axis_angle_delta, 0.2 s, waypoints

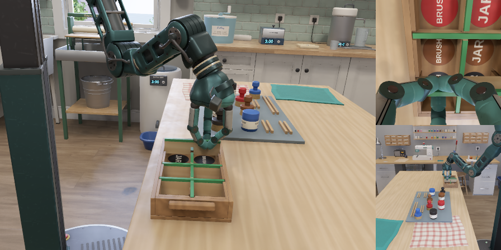R 295 -457 951, -1 2 -100, -68 74 2, 1, tips 0 -7 151, 6 3 151, -12 7 152. Base. Camera 35 -1094 1251, 30 89 -35, 95 -30 4

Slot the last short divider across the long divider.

position: 0.1 0.0 -0.2; rotation: 0.44 0.89 0.10 0.5; gripper: 0.6; thumb: 0.0 1.3 -0.9; index: -1.9 -1.1 -1.4; middle: 2.2 -1.3 -1.4
